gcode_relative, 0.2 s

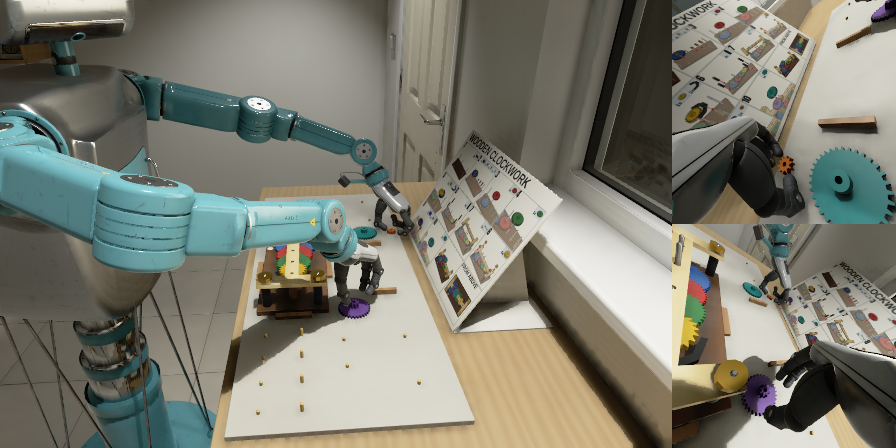R 559 -157 58, 0 0 -100, 76 64 0, 37, tips 15 21 124, 24 73 125, 6 72 125. L 687 168 5, 0 0 -100, -77 64 0, 18, tips 17 -24 107, 17 -69 107, 6 -44 74. Base. Camera 480 -863 564, 5 89 -45, 100 -6 -1

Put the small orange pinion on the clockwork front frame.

T1 G91 G1 X0.0 Y0.0 Z0.0 A0.0 B0.0 C0.0 S37.5
T2 G91 G1 X0.2 Y-0.2 Z1.1 A0.0 B0.0 C0.0 S18.1
